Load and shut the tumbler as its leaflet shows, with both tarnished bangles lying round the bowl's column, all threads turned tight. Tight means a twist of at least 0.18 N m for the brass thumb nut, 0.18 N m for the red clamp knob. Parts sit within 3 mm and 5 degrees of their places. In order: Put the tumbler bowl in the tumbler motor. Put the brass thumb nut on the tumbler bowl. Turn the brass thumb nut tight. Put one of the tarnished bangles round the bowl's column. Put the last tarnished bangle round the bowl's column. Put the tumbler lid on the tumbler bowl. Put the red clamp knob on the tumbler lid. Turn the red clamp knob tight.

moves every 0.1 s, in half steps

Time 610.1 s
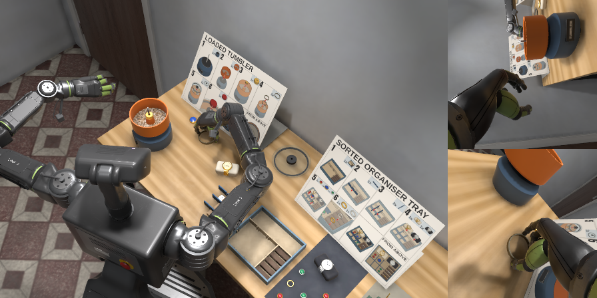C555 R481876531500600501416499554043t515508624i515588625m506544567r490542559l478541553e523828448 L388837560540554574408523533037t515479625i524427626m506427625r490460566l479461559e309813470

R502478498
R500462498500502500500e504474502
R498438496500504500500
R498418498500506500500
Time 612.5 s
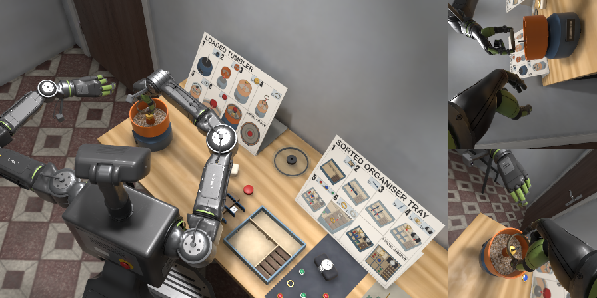C555 R428828531500600501438499579043t515508624i515587625m506544567r490542559l478541553e496791459 L388837559540554574408523533037t515479625i524427626m506427625r490460566l479461559e309812470

R502496498
R504498500
R506508504
R506522506
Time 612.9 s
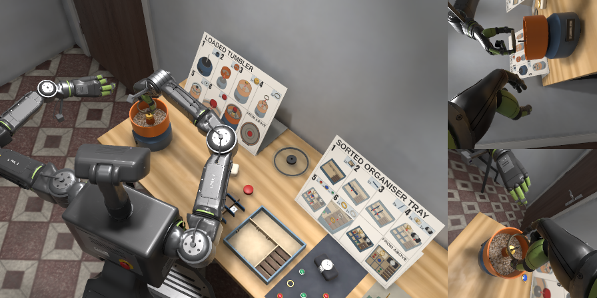C555 R428829532500600501439499579043t515508624i515587625m506544567r490542559l478541553e497791459 L388837559540554574408523533037t515479625i524427626m506427625r490460566l479461559e309812470

R504542504
R502560500
R502566498
R502562496e504526504
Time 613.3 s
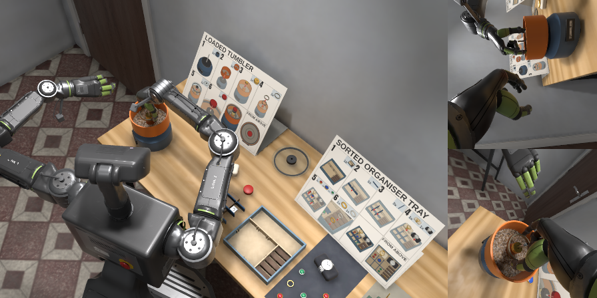C555 R429843533500600501439500579043t515508624i515587625m506544566r490542559l478541553e498798460 L388837560540554574408523533037t515479625i524427626m506427625r490460566l479461559e309812470

R500546496
R498530494
R498514494
hold
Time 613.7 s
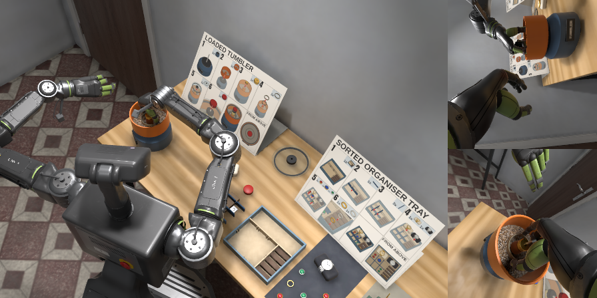C555 R429849533500600500439499579043t515508624i515587625m506544566r490542559l478541553e499801460 L388837560540554574408523533037t515479625i524427626m506427625r490460566l479461559e309812470

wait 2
R498500494
R498504494
R498508494
R496506494
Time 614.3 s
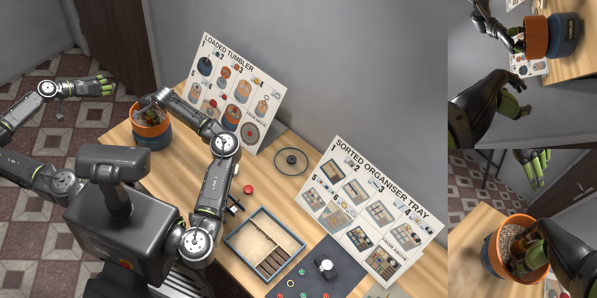C555 R429850533500600500439499579043t515508624i515587625m506544566r490542559l478541553e499802460 L388837560540554574408523533037t515479625i524427626m506427625r490460566l479461559e309812470

R496502494
Rt499504500i500495500
Rt500501500i500498500
Rt500499500i500501500
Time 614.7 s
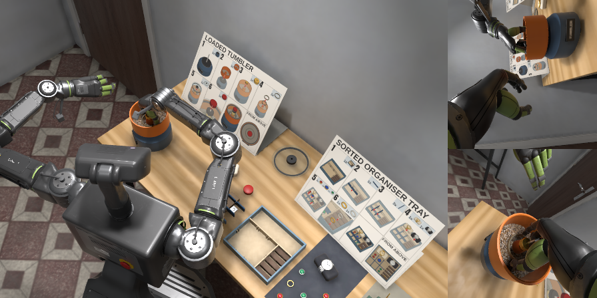C555 R429851533500600500439499579043t515507624i515588625m506544566r490542559l478541553e499802461 L388837560540554574408523533037t515479625i524427626m506427625r490460566l479461559e309812470

Rt500497500i500504500
Rt500495500i500505500
Rt500494500i500505500m500500503r500499503l500500502
Rm500501505r500498503l500500503
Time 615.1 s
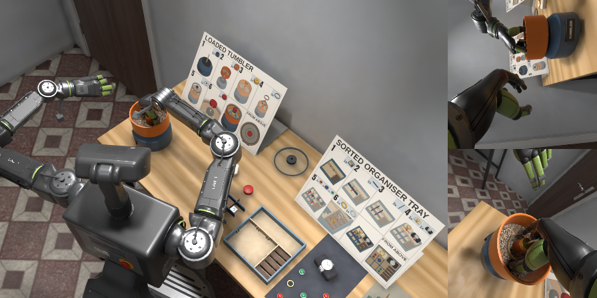C555 R429851533500600500439499579052t515502624i515593625m506544567r490541560l478541554e499802461 L388837560540554574408523533037t515479625i524427626m506427625r490460566l479461559e309812470

Ri500501500m500501506r500498504l501498505
Rm500501507r500499503l501498503
R496496496m500500506l500499503
R496494496m500500507r500500502 L500498498
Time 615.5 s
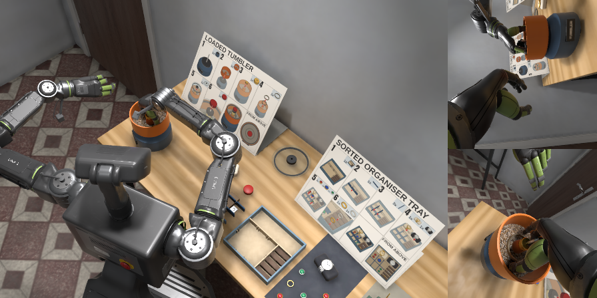C555 R429850532499600501439499579053t515501624i515594625m506544573r490539564l479539559e499802460 L388837559540554574408523533037t515479625i524427626m506427625r490460566l479461559e309812470

R496494496m500500507l500500501
Rm500500506r500501501
Rm500501504r500501501
Rm500501504
hold
Rm500501501
R496498496
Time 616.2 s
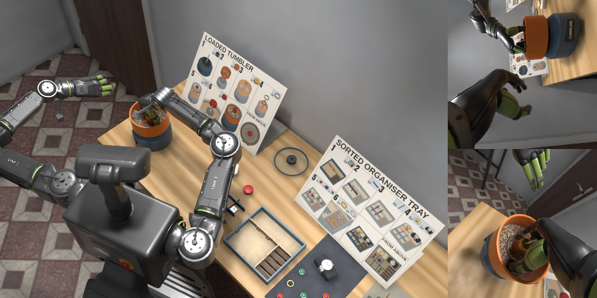C555 R429849532500600501439499579052t515501624i515594625m506543577r490540566l479539559e499801460 L388837559540554574408523533037t515479625i524427626m506427625r490460566l479461559e309812470

R496486496
R498470496m499501501
R498444496500500500500m499501499
R498424494
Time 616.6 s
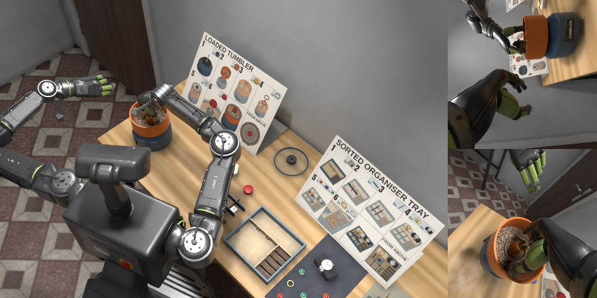C555 R429844533500600500439499579053t515501624i515594625m506544578r490540566l479539559e499799460 L388837560540554574408523533037t515479625i524427626m506427625r490460566l479461559e309812470

R500416494e484454495
R502416498m501500498
R502418500m501499498
R502424498
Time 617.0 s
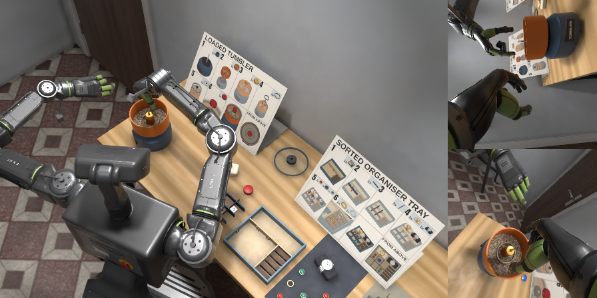C555 R429827532500600501439499579053t515501624i515594625m506544575r490540566l479539559e496790459 L388837559540554574408523533037t515479625i524427626m506427625r490460566l479461559e309812470

R502440496
R502458496m500500499
R502478498
hold
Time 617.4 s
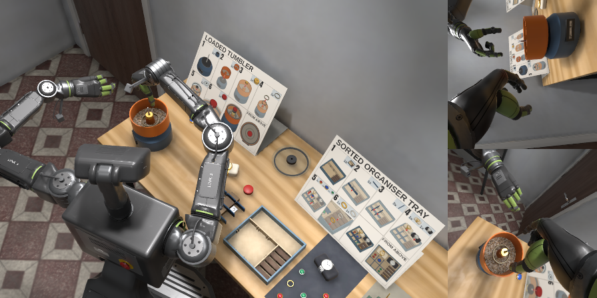C555 R429817532500600501439499579053t515501624i515594625m506544574r490540566l479539559e493786458 L388837559540554574408523533037t515479625i524427626m506427625r490460566l479461559e309812470

hold
R502486496
R502470496
R502444496e474462491
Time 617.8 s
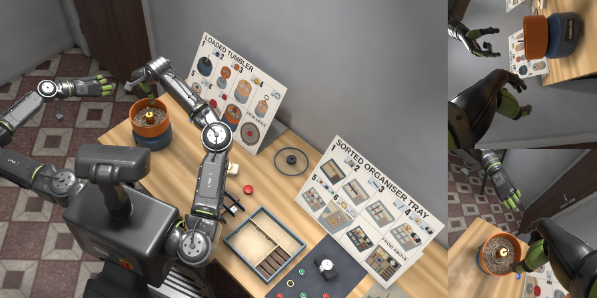C555 R429814532500600501439499579053t515501624i515594625m506544574r490540566l479539559e492785458 L388837560540554574408523533037t515479625i524427626m506427625r490460566l479461559e309812470

R500424496e463450486
R500412496500500500500e451456489
R502416496e446468493
R502436498
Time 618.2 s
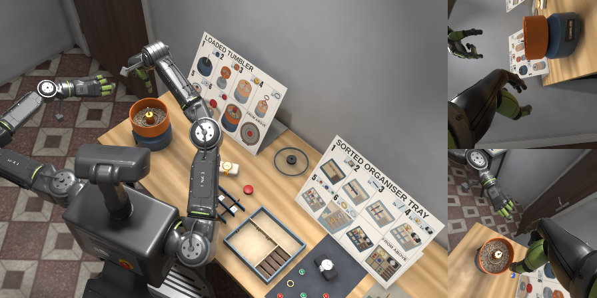C555 R429797532500600500439500579053t515501624i515594625m506544574r490540566l479539559e484776455 L388837559540554574408523533037t515479625i524427626m506427625r490460566l479461559e309812470

R502460498
R502480496
hold
R502498496
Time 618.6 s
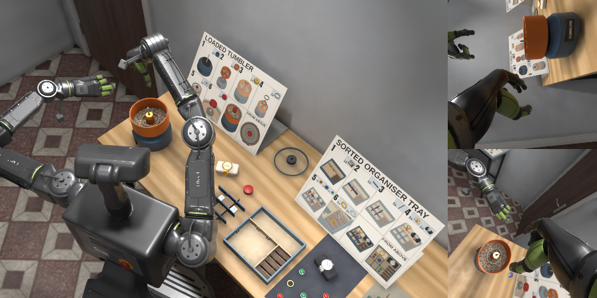C555 R429792532500600500438500579053t515501624i515594625m506544574r490540566l479539559e480774455 L388837560540554574408523533037t515479625i524427626m506427625r490460566l479461559e309812470

hold
hold
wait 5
R508498496502500498500
R520496495504500498500
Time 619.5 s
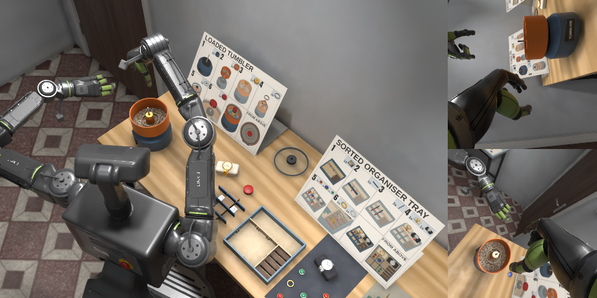C555 R430792532501600501439500579053t515501624i515594625m506544574r490540566l479539559e481774454 L388837560540554574408523533037t515479625i524427626m506427625r490460566l479461559e309812470

R534492496506500496500
R546492498510498493500
R556490497511496489500
R568490494513498487500
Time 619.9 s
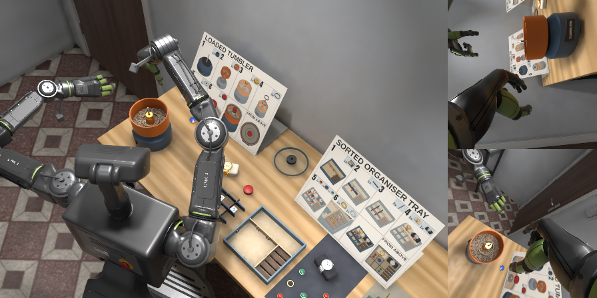C555 R440791533507599508437498578053t515501624i515594625m506544574r490540566l479539559e489773453 L388837560540554574408523533037t515479625i524427626m506427625r490460566l479461559e309812470

R576488490515498487500
R585488486519496485500
R591490481519496483500e579508474
R597492477521496481500
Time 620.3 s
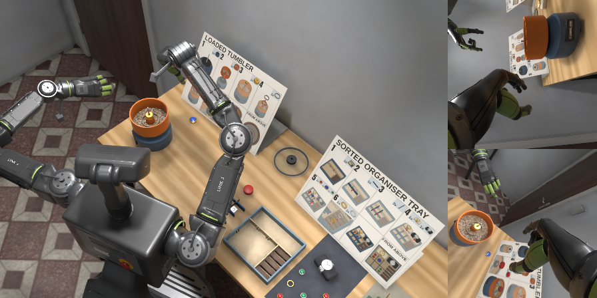C555 R459789530518596522435494576053t515501624i515594625m506544574r490540566l479539559e506773448 L388837559540554574408523533037t515479625i524427626m506427625r490460566l479461559e309812470

R597494471523496479500
R596496463523496477500
R592498457523494477500
R590500451523494479500
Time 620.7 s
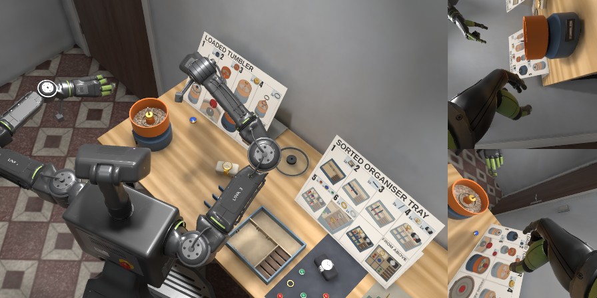C555 R480788523532586540431492572053t515501624i515594625m506544574r490540566l479539559e525775437 L388837559540554574408523533037t515479625i524427626m506427625r490460566l479461559e309812470

R583502448523496479500e575526438
R573504444521496477500e565528439
R565506443521496477500
R555506441519496479500
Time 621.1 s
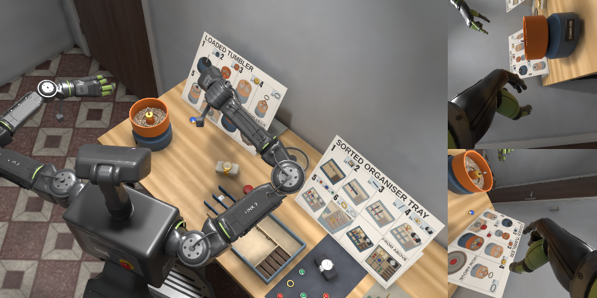C555 R496789512544572554428492569053t515501624i515594625m506544574r490540566l479539559e540781422 L388837559540554574408523533037t515479625i524427626m506427625r490460566l479461559e309812470

R547508443515496481500
R539508448513498483500
R530508454511498485500
R522506461509498487500
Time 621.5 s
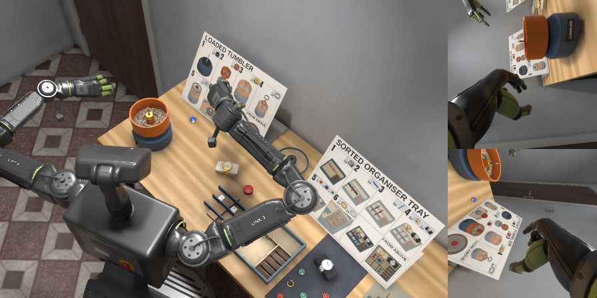C555 R503791502551560562425494566053t515501624i515594625m506544574r490540566l479539559e548786410 L388837559540554574408523533037t515479625i524427626m506427625r490460566l479461559e309812470

R516506467507498490500
R511504477506498492500
R507502486
hold
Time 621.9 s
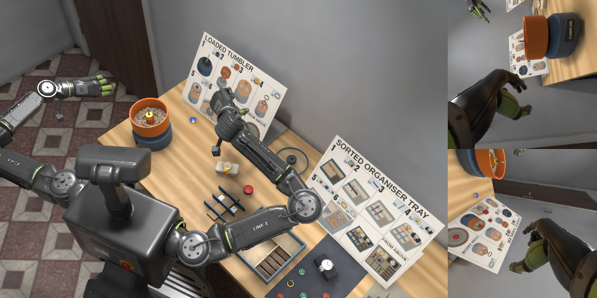C555 R505792498553555565424496565053t515501624i515594625m506544574r490540566l479539559e551788404 L388837559540554574408523533037t515479625i524427626m506427625r490460566l479461559e309812470

hold
hold
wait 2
Re503520514
Re504542530
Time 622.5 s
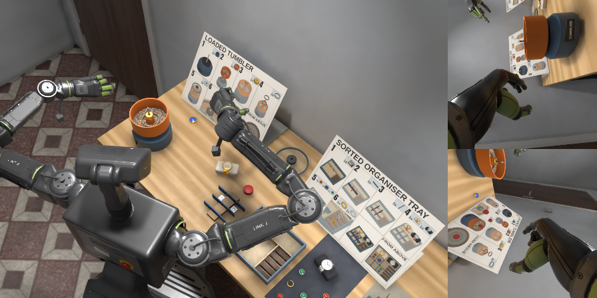C555 R505792498553555565424496565053t515501624i515594625m506544574r490540566l479539559e551790405 L388837559540554574408523533037t515479625i524427626m506427625r490460566l479461559e309812470

Re502550536
Re498550538
Re496550538
Re494552538
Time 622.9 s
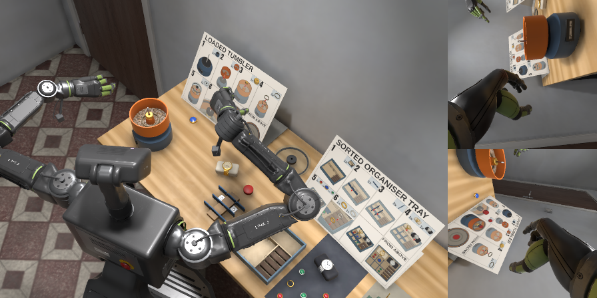C555 R505792499553555565424496565053t515501624i515594625m506544574r490540566l479539559e551801413 L388837559540554574408523533037t515479625i524427626m506427625r490460566l479461559e309812470

R500500498e488552543
Re482552547
Re478552547
Re474554547
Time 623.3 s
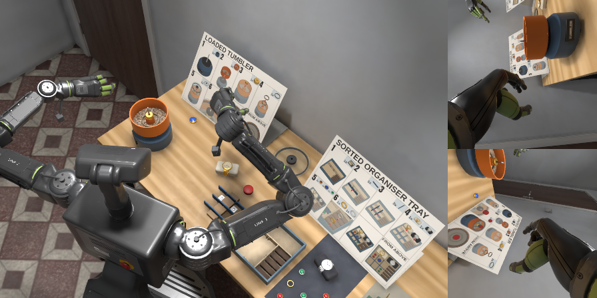C555 R505792499553555565424496565053t515501624i515594625m506544574r490540566l479539559e548812422 L388837560540554574408523533037t515479625i524427626m506427625r490460566l479461559e309813470

Re469552550
R506500492500502502500t500501500i500499500e472542538
R513508479498506502500e491528511
R526512463496510502500
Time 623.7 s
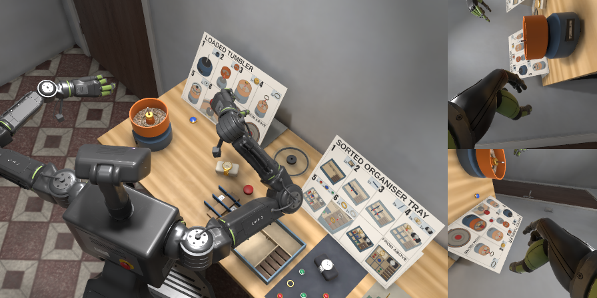C555 R506793498553556564425495566052t515501624i515593625m506544574r490540566l479539559e543821429 L388837560540554574408523533037t515479625i524427626m506427625r490460566l479461559e309812470

R543520440494516504500
R554528425492520508500
R560532417491524511500e540504418
R560532417491526511500e541496404
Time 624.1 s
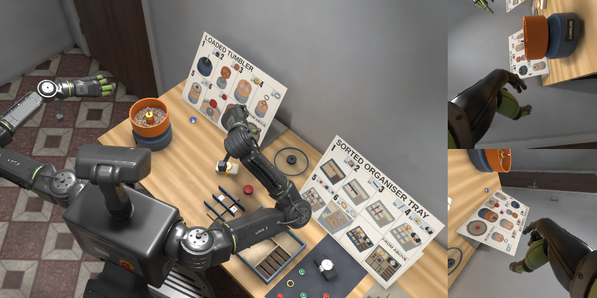C555 R517799483558562553435495576052t515501624i515593625m506544574r490540566l479539559e550824416 L388837559540554574408523533037t515479625i524427626m506427625r490460566l479461559e309812470

R560530417491526511500e540488386
R560532417491528513500e530488382
R562532417491530515500
R560532417491532515500
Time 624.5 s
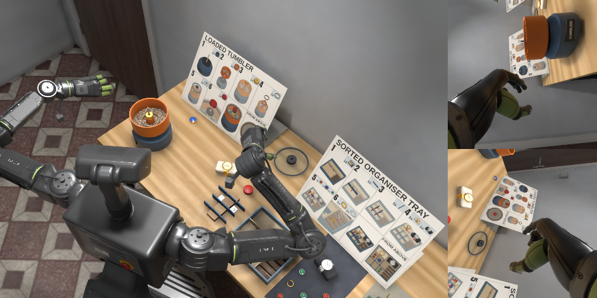C555 R530807464561570536453495588052t515501624i515593625m506544574r490540566l479539559e556822391 L388837559540554574408523533037t515479625i524427626m506427625r490460566l479461559e309812470

R558532417491532517500
R550530425493530516500
R539522442495524512500e488490417
R528516454497520510500e486488431
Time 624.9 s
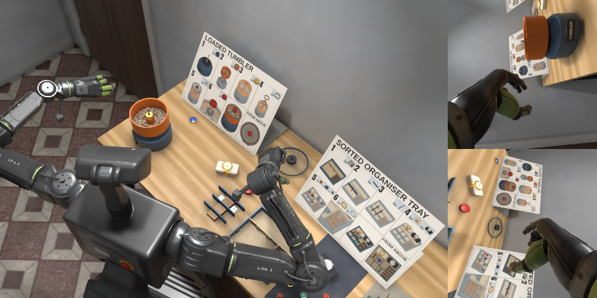C555 R540813448559578520473496596052t515501624i515593625m506544574r490540566l479539559e555820369 L388837559540554574408523533037t515479625i524427626m506427625r490460566l479461559e309812470

R524516461496518508500e485488437
R526516457496518508500e488520463
R529518448499522512500e490562501
R533526440497528514500e490580509
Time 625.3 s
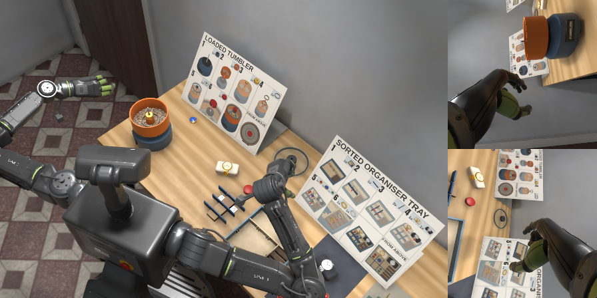C555 R545817439555583511487496599051t515501624i515593625m506544574r490540566l479539559e552825361 L388837559540554574408524533037t515479625i524427626m506427625r490460566l479461559e309812470

R536528430497532516500e482566493
R536528424497534518500e477552475
R534530420499534518500e470548468
R532530418499534518500e468546462
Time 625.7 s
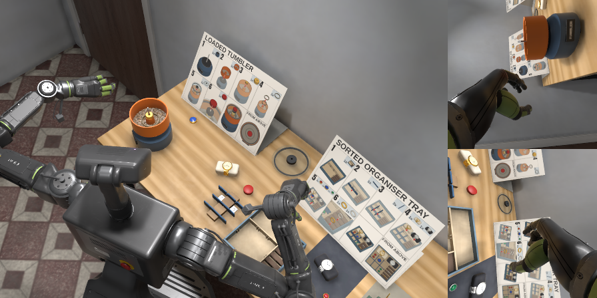C555 R553823423545589498511496599051t515501624i515593625m506544574r490540566l479539559e547839358 L388837559540554574408523533037t515479625i524427626m506427625r490460566l479461559e309812470

R532530418501534518500e464540462
R530530416501536518500e459534452
R527530412503536518500e451530442
R525530411505534516500e443528439
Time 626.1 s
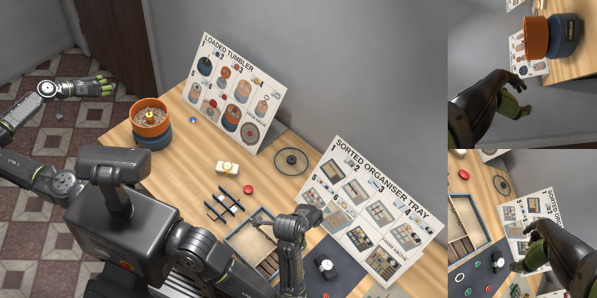C555 R558830405531595491536497593051t515501624i515593625m506544574r490540566l479539559e538848347 L388837559540554574408523533037t515479625i524427626m506427625r490460566l479461559e309812470

R523532407505534516500e439530445
R523536405505534516500e435530447
R523540403507532516500e425526444
R521544401507532514500e424530456
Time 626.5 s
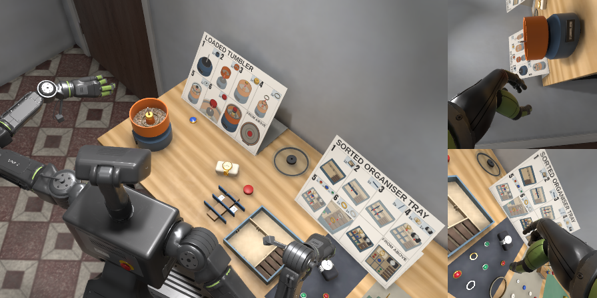C555 R563838385517598490558498582051t515501624i515593625m506544574r490540566l479539559e523854335 L388837559540554574408523533037t515479625i524427626m506427625r490460566l479461559e309813470

R519548403509530512500e431538478
R519556407509528512500
R519566413507526512500
R516574421507526510500
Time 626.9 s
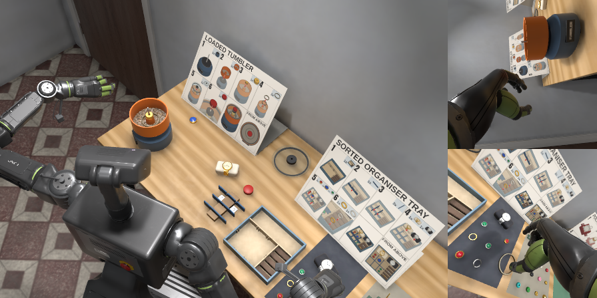C555 R567850364507600495574499568051t515501624i515593625m506544574r490540566l479539559e509862332 L388837559540554574408523533037t515479625i524427626m506427625r490460566l479461559e309813470

R513582437508524508500e430532498
R510586453506520508500e421516484
R505574472504516506500e435508485
R501550490502510502500
